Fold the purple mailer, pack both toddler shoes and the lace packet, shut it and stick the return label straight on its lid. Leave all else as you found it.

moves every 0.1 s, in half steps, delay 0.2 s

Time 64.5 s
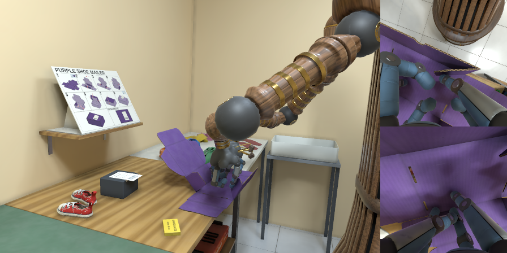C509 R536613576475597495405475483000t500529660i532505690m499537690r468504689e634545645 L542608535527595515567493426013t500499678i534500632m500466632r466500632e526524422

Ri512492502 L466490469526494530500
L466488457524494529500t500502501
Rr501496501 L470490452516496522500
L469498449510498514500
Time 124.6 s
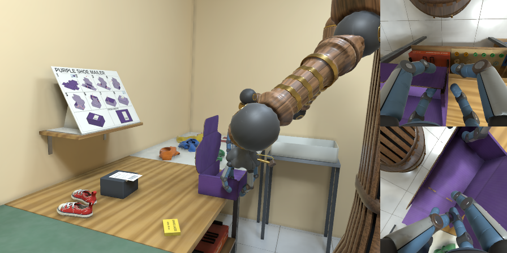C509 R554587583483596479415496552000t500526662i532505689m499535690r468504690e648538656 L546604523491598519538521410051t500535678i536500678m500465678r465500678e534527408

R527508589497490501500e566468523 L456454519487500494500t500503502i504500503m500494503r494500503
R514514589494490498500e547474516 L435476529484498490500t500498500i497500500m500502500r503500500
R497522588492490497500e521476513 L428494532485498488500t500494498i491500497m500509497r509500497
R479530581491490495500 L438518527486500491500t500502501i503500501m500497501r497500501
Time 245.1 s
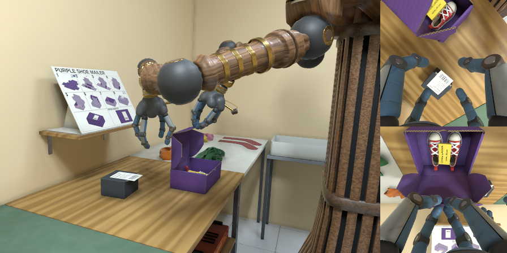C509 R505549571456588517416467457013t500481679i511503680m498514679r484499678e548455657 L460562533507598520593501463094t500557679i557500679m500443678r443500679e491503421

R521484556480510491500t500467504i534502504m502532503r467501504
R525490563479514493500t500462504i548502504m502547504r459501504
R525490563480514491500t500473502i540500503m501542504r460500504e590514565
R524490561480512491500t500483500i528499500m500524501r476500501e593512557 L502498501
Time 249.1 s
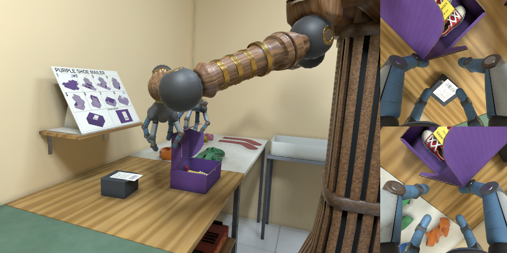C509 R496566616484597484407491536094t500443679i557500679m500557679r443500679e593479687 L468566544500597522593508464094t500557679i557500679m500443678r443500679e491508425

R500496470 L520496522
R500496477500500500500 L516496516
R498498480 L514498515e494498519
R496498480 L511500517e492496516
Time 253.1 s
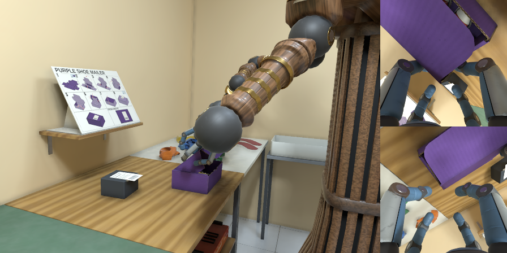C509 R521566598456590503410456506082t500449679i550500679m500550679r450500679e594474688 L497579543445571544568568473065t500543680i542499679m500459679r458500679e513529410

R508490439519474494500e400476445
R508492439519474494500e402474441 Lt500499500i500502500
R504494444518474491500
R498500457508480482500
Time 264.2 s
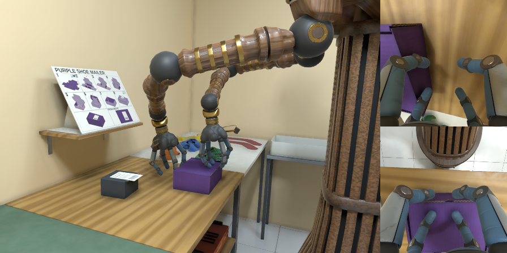C509 R529595567516599494411512457061t500460679i540500679m501541679r460500679e550481659 L475607580524597504412524458090t500554679i555500679m500445679r445500679e477492484

Rm499499500
R503490499 L496480494t500494500i494500500m500506500r506500500
R503470499e499478504 L484448484t500488500i489500500m500511500r511500500e492470487
R495462509499492502500t500505500i495500500m500494500r506500500 L475424475t500487500i488500500m500512500r512500500e488454473
R480470527500478506500t500511500i490500500m500489500r512500500 L475420468t500487500i488500500m500512500r512500500e489456464
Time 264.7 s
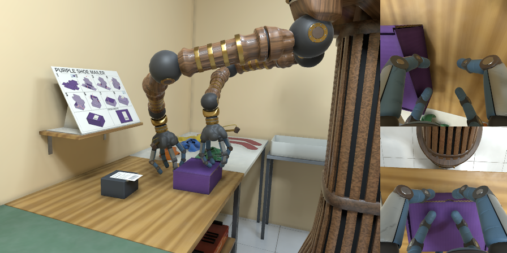C509 R529592567516599494411512457060t500460679i540500679m500539679r460500679e550479659 L473601578524597504412523458080t500549679i550500679m500450679r449500679e476489482

R472476539499470508500t500512500i489500500m500488500r513500500 L477426456502500507500t500488500i488500500m500512500r512500500e490454450
R468476544501466509500t500511500i489500500m500493500r506500499 L478434440505498516500t500494500i489500500m500511500r511500500e492442425
R468478544501466509500t500505500i495500500m500494500r506500499 L482442422509498524500t500495500i495500500m500506500r506500500e497438404
R471478543501468509500t500501500m500499500r502500500 L487452407511498529500t500498499i498500499m500502499r502500499
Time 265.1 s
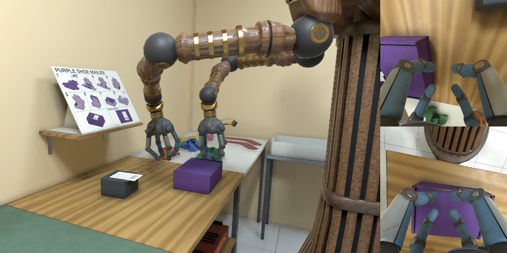C509 R524586573512599496419507442039t500471679i531500679m500529679r471500679e552473662 L467587570519598506411520458053t500535679i538500679m500462679r462500679e474480473

R469476542501468511500t500504498i494500497m500492497r509500497 L487456402513496530500t500494498i495500498m500505498r505500498e514440391
R468478544501466511500t500501500i498500500m500498500r502500500 L484460406512496532500t500499500i498500500m500502500r502500500
R470482545501466509500t500503499i496500498m500495498r504500498e516470514 L477468418510498533500
R472486543501468509500t500505498i492500497m500492497r507500497 L469478441508496532500m500499501
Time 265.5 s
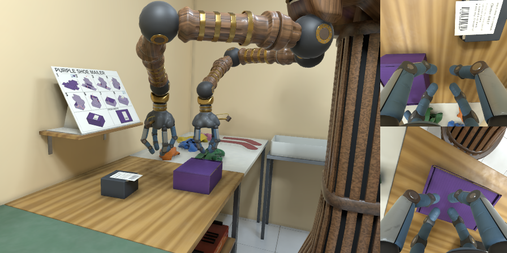C509 R516582583505600499437502423029t500476678i525500678m500524678r477500678e556465666 L463576550496599515410503457043t500530678i532500678m500468678r468500678e475464449

R473490542502468511500t500499501i501500501m500501501r498500501 L465490461507496534500t500501500
R477494537502468511500 L462498476505496535500t500501500
R478494533503468510500t500496502 L456502485504494537500
R479496531503466510500 L455506491504494537500
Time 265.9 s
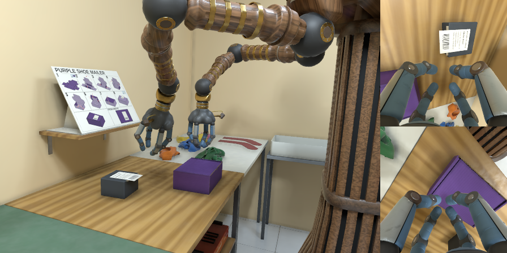C509 R508579594497600500462499408026t500477679i523500678m500522678r478500678e562459670 L453572538467592521414480453044t500532679i532500679m500468679r468500679e481459430

R481498531503466510500e511486506 L451506494504494537500
R480500533503468510500m500501500 L449506493504494537500
R480498533503468510500 L448508493506494538500
R480498533503468510500 L447510495506494538500
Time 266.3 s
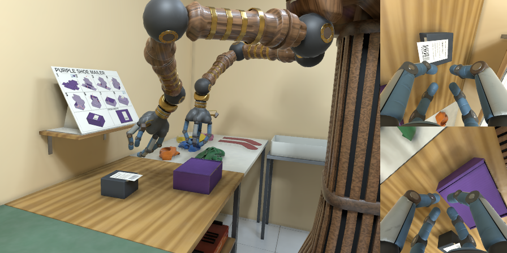C509 R503579601490599501488499401030t500475679i525500679m500524679r476500679e565456672 L441573536442579522424459449045t500532679i532500679m500468679r468500679e482469428

R480500533502468511500 L461508495504496531500
R478500533502468511500e516492510
R480498533503466510500e513488506 L500500500
R480498533503466510500e516492510
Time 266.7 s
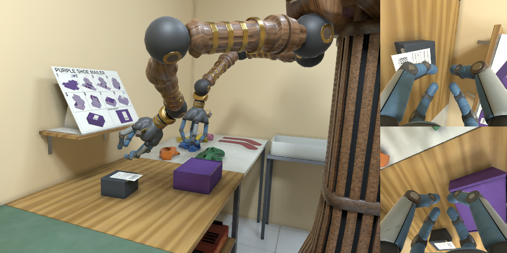C509 R497579608482598499513501401030t500475679i525500679m500525679r475500679e569454675 L432574535427565523435446446045t500532679i532500679m500468679r468500679e483479427

R480498533503468510500
R480498533503468510500
R485498526501476509500
R494498513501490504500
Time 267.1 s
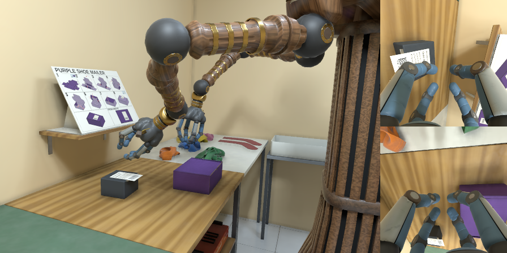C509 R493578615477597496536505407030t500475679i525500679m500525679r475500679e572452676 L432574535427564523436446446045t500532679i532500679m500468679r468500679e483479427

hold
hold
hold
hold
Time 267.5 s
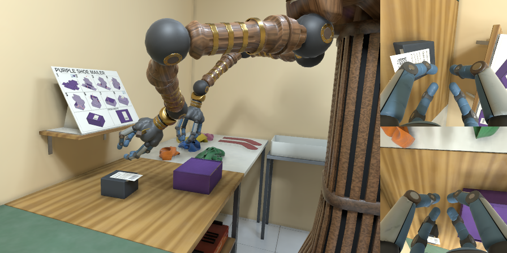C509 R491578617475597495543506410030t500475679i525500679m500525679r475500679e574452678 L432574535427564523436446446045t500532679i532500679m500468679r468500679e483479427

B496500500
B484500500
B468500500
B457500500
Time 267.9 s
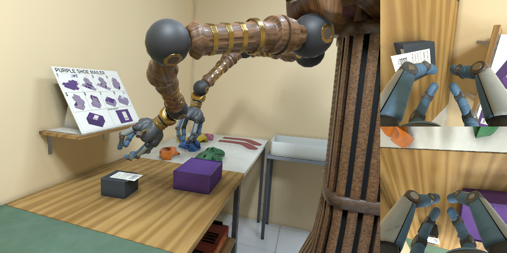C509 R492579617475597495543506410030t500475679i525500679m500525679r475500679e577452677 L434575534427565522435446446045t500532679i532500679m500468679r468500679e485479426

B454500500
B459500500
B471500500
hold
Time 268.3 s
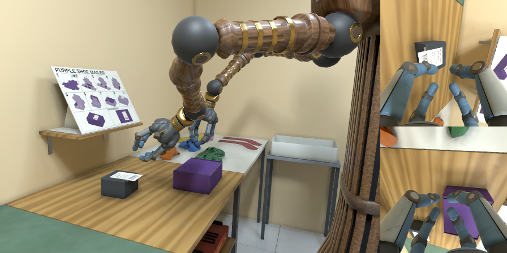C509 R513577608474596495542507410030t500475679i525500679m500525679r475500679e595451670 L454573526427564523436446445045t500532679i532500679m500468679r468500679e503479418

hold
hold
hold
hold
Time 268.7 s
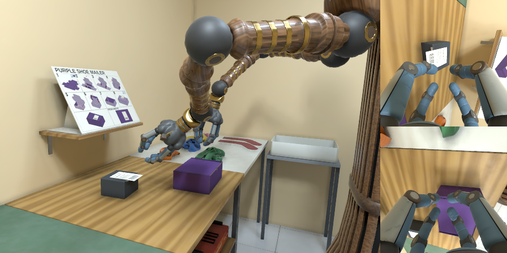C509 R512580608475597495542506410030t500475679i525500679m500525679r475500679e596452668 L454575526427565522435446446045t500532679i532500679m500468679r468500679e505480418

hold
hold
hold
hold
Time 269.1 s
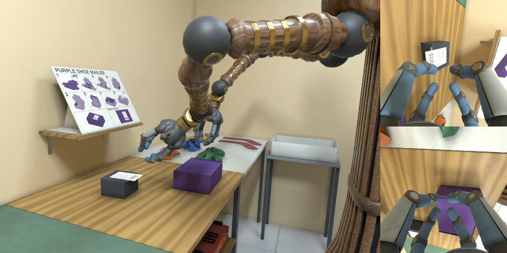C509 R514578608474597495542507410030t500475679i525500679m500525679r475500679e597451668 L456574525427564523436446446045t500532679i532500679m500468679r468500679e506479417

hold
L510538497502500511500
L517576493507500523500
L517592493510498527500
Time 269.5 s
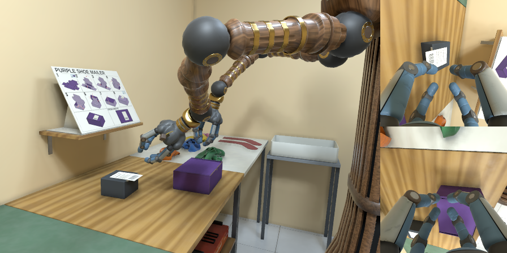C509 R513579608475597495542506410030t500475679i525500679m500525679r475500679e597452668 L454575526426563523436445445045t500532679i532500679m500468679r468500679e506480418

L510588495508498526500e526608515
L495568502505500516500
L478544509
L469528511
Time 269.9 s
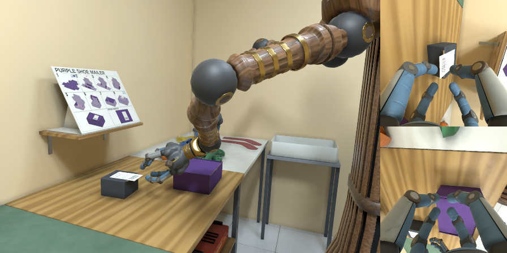C509 R514578608475597495542507410030t500475679i525500679m500525679r475500679e597452668 L457594525416548525447438442045t500532679i532500679m500468679r468500679e511502419

L467518510
L468512508
L470506509
L477500507
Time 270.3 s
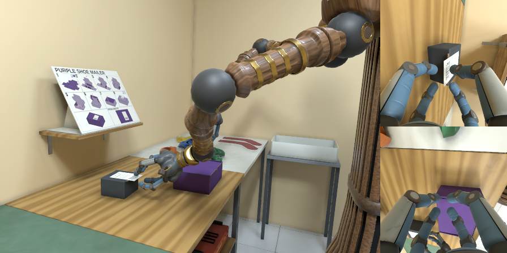C509 R514578608475597495542506410030t500475679i525500679m500525679r475500679e597452668 L448601527416547525448438442045t500532679i532500679m500468679r468500679e511508424

L484498505
hold
L500498500
Lt500497500i497500500m500503500r503500500
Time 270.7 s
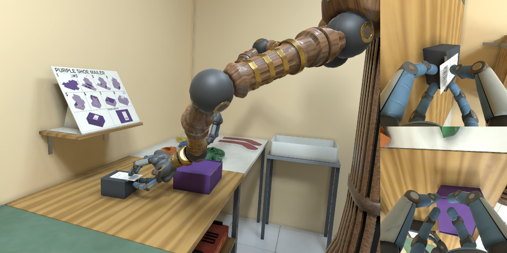C509 R514578608475597495542506410030t500475679i525500679m500525679r475500679e597452668 L444601529416547526448438442045t500532679i532500679m500468679r468500679e510508425

Lt500495500i495500500m500505500r505500500
Lt500495500i495500500m500505500r505500500
Lt500495500i495500500m500505500r505500500
Lt500495500i495500500m500505500r506500500
Lt500495500i495500500m500505500r506500500
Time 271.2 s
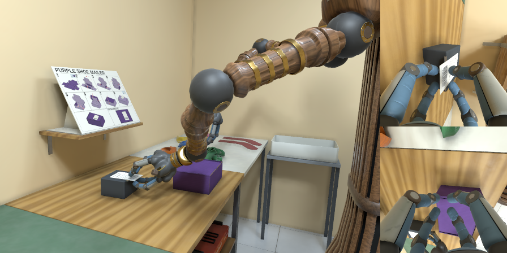C509 R514578608475597495542506410030t500475679i525500679m500525679r475500679e597452668 L444601529416547526448438442037t500528679i529500679m500471679r472500679e510508425

Lt500495500i495500500m500506500r506500500
Lt500495500i494500500m500506500r506500500
Lt500495500i494500500m500506500r506500500
Lt500495500i494500500m500506500r506500500
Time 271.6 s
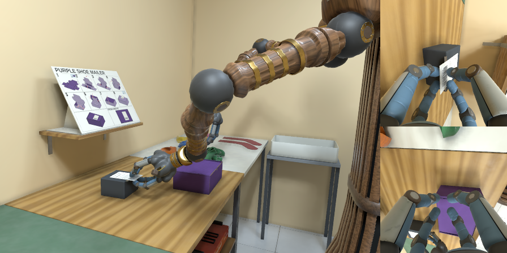C509 R514578608475597495542506410030t500475679i525500679m500525679r475500679e597452668 L444601529416547526448438442026t500522679i523500679m500477679r478500679e510508425

Lt500495500i494500500m500506500r506500500
Lt500495499i494500499m500506499r507500499
Lt500495499i494500499m500507499r507500499
Lt500495500i493500499m500502499r502500499
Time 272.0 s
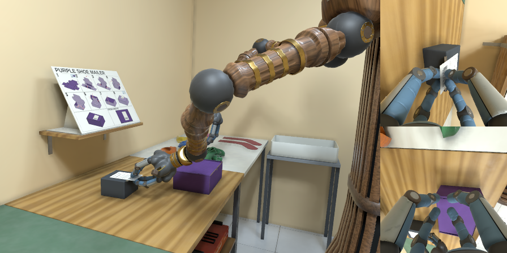C509 R514578608475597495542506410030t500475679i525500679m500525679r475500679e597452668 L444601529416547526448438442013t500516679i517500679m500484680r484500680e510508425

Lt500498499i496500498m500504498r506499497
Lt500496497i492500495m500508495r510499494
Lt500495496i490501493m500512493r513499493
Lt500493496i489501493m500513493r514499492
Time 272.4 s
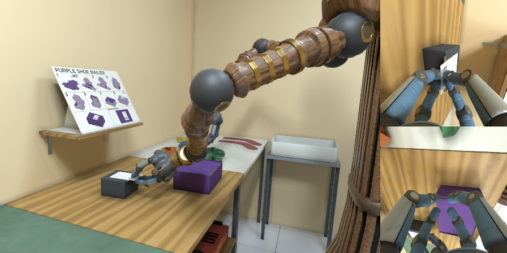C509 R514578608475597495542506410030t500475679i525500679m500525679r475500679e597452668 L444601529416547526448438442007t500512679i513499680m500486680r486501680e510508425

Lt500493496m500511494
hold
Lm500509495
Li491500495
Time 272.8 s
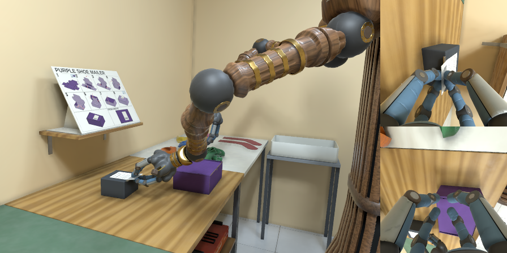C509 R514578608475597495542506410030t500475679i525500679m500525679r475500679e597452668 L443600529415547526448438442004t500512678i512500678m500489678r487501679e510508425

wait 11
Li491501495m499509495
L503500499
L505490498
L510480497
L512470496e494482498
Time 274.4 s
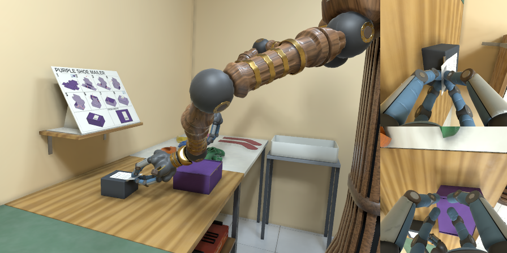C509 R514578608475597495542506410030t500475679i525500679m500525679r475500679e597452668 L443600529415547526448438442004t500512678i511500678m500489678r488501679e510507425

L511462498i494501496m500507496r510499494e492476497
L511460499t500495497i496501497m500505497r508499495e492476497
L510458497e494476494
L508452496e494474494
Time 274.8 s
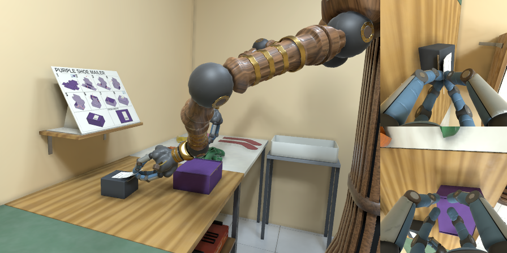C509 R514578608475597495542506410030t500475679i525500679m500525679r475500679e597452668 L446594528416547526448438442003t500512678i511501678m500489678r489501679e509502423

L507446498e492466493
L507444498
L505446498
L504466499
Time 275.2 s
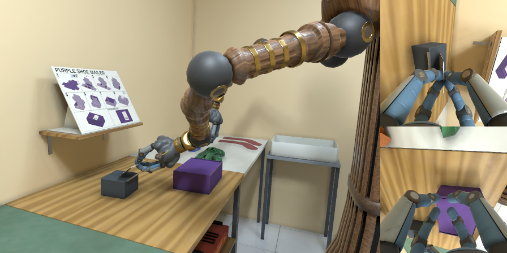C509 R514578608475597495542506410030t500475679i525500679m500525679r475500679e597452668 L447584528416547526448438442003t500512678i512500677m500489678r489501678e508497421

hold
hold
hold
hold
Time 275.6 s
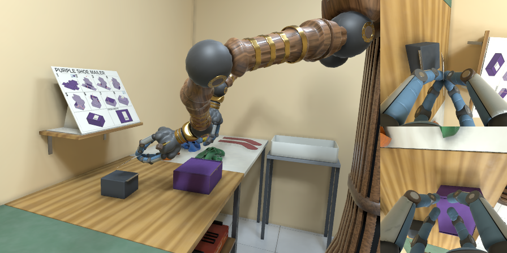C509 R514578608475597495542506410030t500475679i525500679m500525679r475500679e597452668 L448577528416547526447438442003t500512678i512500677m500489678r489501678e507492419

hold
hold
L503498499
hold
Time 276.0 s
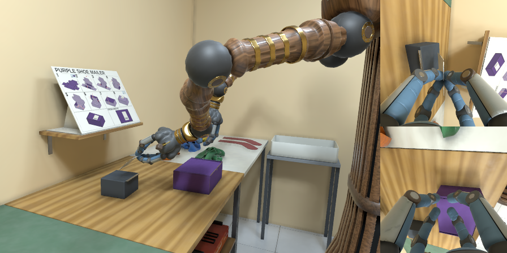C509 R514578608475597495542506410030t500475679i525500679m500525679r475500679e597452668 L448577528416547526448438442003t500512678i512500677m500489678r489501678e507492419

L503498499
Li496502499
hold
L523494512t500497498i495502497
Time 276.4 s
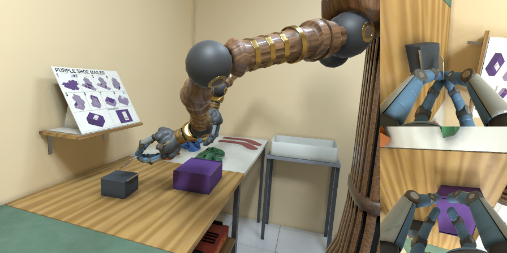C509 R514578608475597495542506410030t500475679i525500679m500525679r475500679e597452668 L448577528416547526448438442003t500512678i512500677m500489678r489501678e508492419

L559490533t500495497i495502497
L583488547r510499495
L588490551t500494497i494502497m499507497r511499494e491530552
L588492551499500502500t500493496i493502496m499508496r512499493e491532558
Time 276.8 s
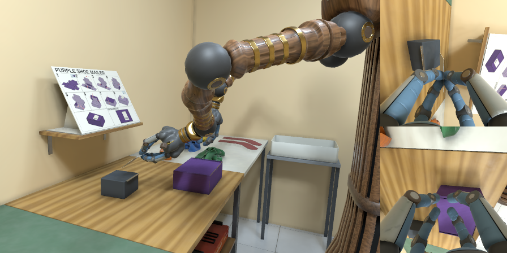C509 R514578608475597495542506410030t500475679i525500679m500525679r475500679e597452668 L453576531416547526447438442004t500512678i512501678m500489678r489501678e507494421

L588498551i492502496r513499493e493538557
L586502551e496542562
L589504549500502500500
L589504549r513499492
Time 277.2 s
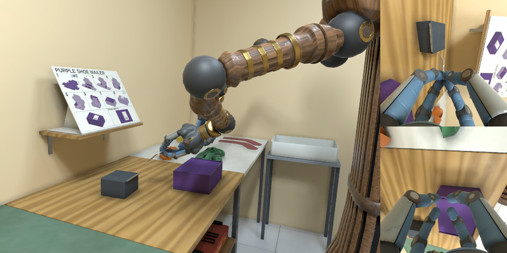C509 R514579608475597495542506410030t500475679i525500679m500525679r475500679e597452668 L473575542416547526447438442003t500512678i512501678m500489678r489501678e506501432

L587502549t500494497i495501497m499506497r511499493
L586502551499502502500t500494496i494501496m499507496r512499492
L588504551t500495497i496501498m499504498r509499494
L589504549500502500500t500497498r510499494
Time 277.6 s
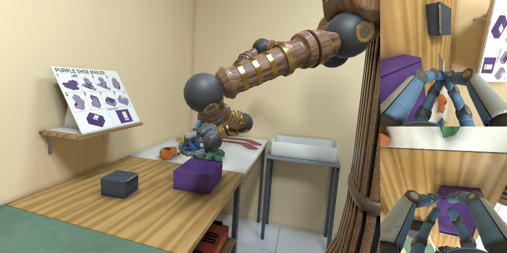C509 R514578608475597495542506410030t500475679i525500679m500525679r475500679e597452668 L492576554416547527447438443003t500512678i511501678m500489678r489501679e506511447

L587504549t500496498
L566502535
L531500515t500496498
hold
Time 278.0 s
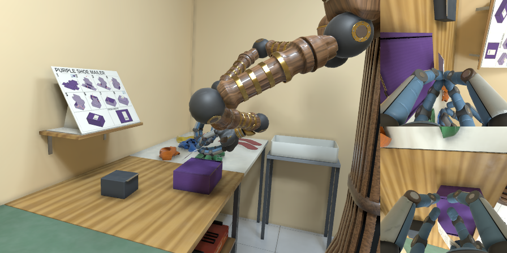C509 R514578608475597495542506410030t500475679i525500679m500525679r475500679e597452668 L512577566417547528446438444004t500512678i512500678m500489678r489501678e511521464

L499500496502502501500
hold
L501498498
hold
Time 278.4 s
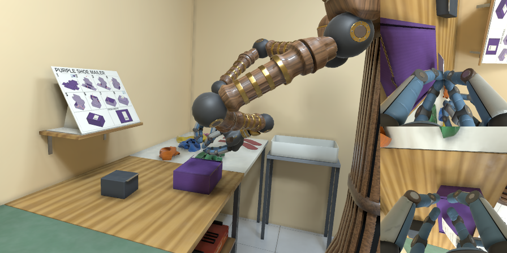C509 R514578608475597495542506410030t500475679i525500679m500525679r475500679e597452668 L516577568416547528446438444004t500512678i512500678m500489678r489501678e512523468

L501500498r511499494
L501510498m500504498e501498504
L501522496
L503526497i495500498
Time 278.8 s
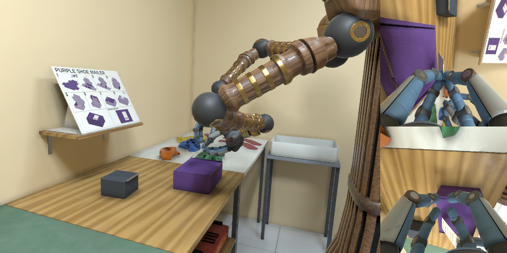C509 R514578608475597495542506410030t500475679i525500679m500525679r475500679e597452668 L516577568417547529446438444004t500512678i512500678m500489678r489501678e512523467

R499500491501500498500 L503526497500498500500i494500497m499505497r508499496
R486504466503500492500 L508522496
R470512439503500484500 L513520494
R464514426505500480500e411520438 L511518491i495501497r510499494
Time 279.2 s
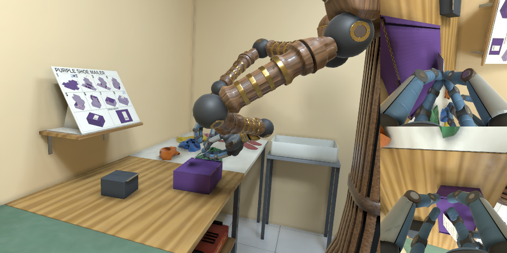C509 R513579607476597495542506410030t500475679i525500679m500525679r475500679e593452666 L516583568416547528446437444004t500512678i512500678m500489678r489501679e514526469

R463514422505498480500e410520429 L509518492t500495497
R465514424505498480500 L510516495i496501498m500505498
R468514428504500482500 L510514497t500496498r510499494
R476520435505500487500 L510512497
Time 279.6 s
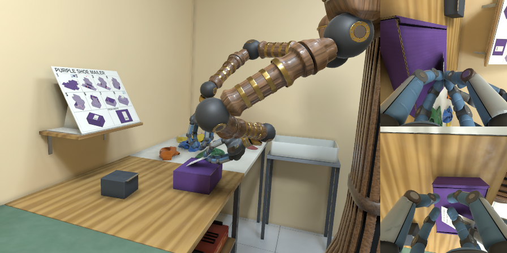C509 R505583591490600498544502410030t500475679i525500679m500525679r475500679e574457652 L518588567416547528446437443004t500512678i512500678m500489678r489501678e515528469

R483526444503500492500e450532443 L507510498i494500497m500506497r508500496
R492528455501500496500 L500508500i495500497m499505497r510499494
R497530465 L497506501i494500497m499506497r508499496
R500530475
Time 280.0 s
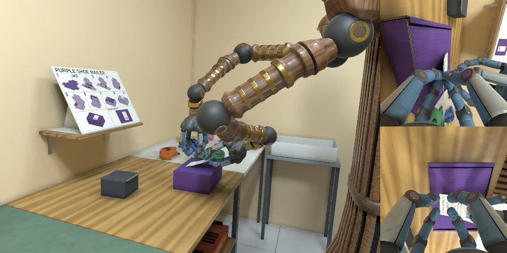C509 R501587579500600500544500410030t500475679i525500679m500525679r475500679e565463642 L519590566416547528446437443004t500512678i512500678m500489678r489501678e516529469

R501526484 L500500500i495501497m500505497r510499494
R503520492
R503518497
R503512499
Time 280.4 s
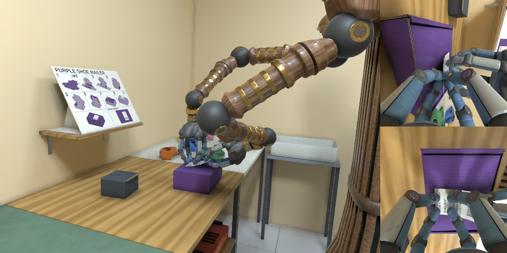C509 R500594573500600500544500410030t500475679i525500679m500525679r475500679e561468637 L519592566416547528446437444004t500512678i512500678m500489678r489501679e516530469

Ri501501501
Rm500502501 Li493500496m499507496r509499495
Li495500497m499505497r510499494
Ri502501501m500503501 Lt500497498i496500498m500504498r508499495
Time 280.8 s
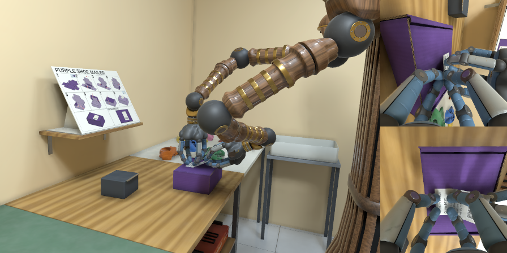C509 R500595573500600501544501410028t500476679i524499678m500523678r476500678e561469636 L519592567416547528446437443004t500512678i512500678m500488678r489501678e516529469

Lt500499500i499500500m500501500r503500499
Rm500503502r499499501 Lt500501500i501500500m500499500r499500500
Ri503502501m500504502 Lt500501500m500499500r499500500
Rt500498501 Lt500502500i502500500m500498500r498500500
Ri503502502 Lt500503500i503500500m500497500r498500500
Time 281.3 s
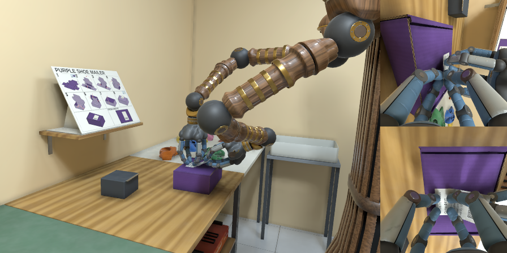C509 R500595573500600501544501410028t500476678i523499678m500523678r476500678e561469636 L519592566416547528446437444005t500513678i512500678m500488679r488501679e516529469

Ri503502502r498499502 Lt500506500i507500500m500493500r493500500
Ri504502502m500505503 Lt500506501i509500501m500492500r493500500
Li510501501m499492500
Li509502501m499496500
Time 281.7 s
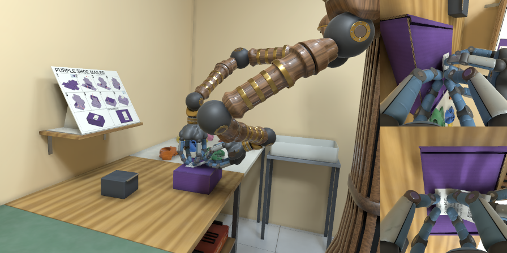C509 R500595573500600501544501410028t500476678i524500678m500523678r476500678e561469636 L519592567416547528446437444012t500516678i515499678m501484678r485501679e516529469

Rt500497501m500505502r497499502 Lt500501500i508503501m500499500r498499500
Rm501505502 L501496498t500501500i505503501
Ri503500501r496500502 L501494498
Rr495500502 L501494498i501503501
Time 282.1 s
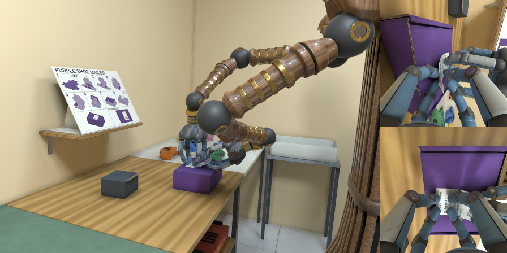C509 R500595572500600500544500410029t500476678i525501679m499524679r477499679e561469636 L519592567416547528446438443023t500520679i523498678m500478678r480500679e516529469

Ri503499501 L500494500
Rt500497502m502505502 L500494500i500503501
Rr494501502 L500494500i498501500
Ri502499501 Li496499500
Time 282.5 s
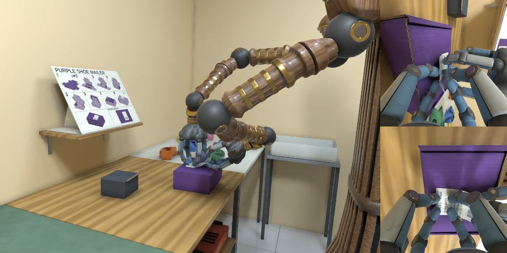C509 R500595572500600500544500410029t500476678i525501679m499524679r477499678e561469636 L518591567416547528446438443023t500521679i525500679m500478678r479500679e516529469

Ri501498501r494501502 L501498498
L508500496
L514500496
Rm502504501r495501502 L516498495
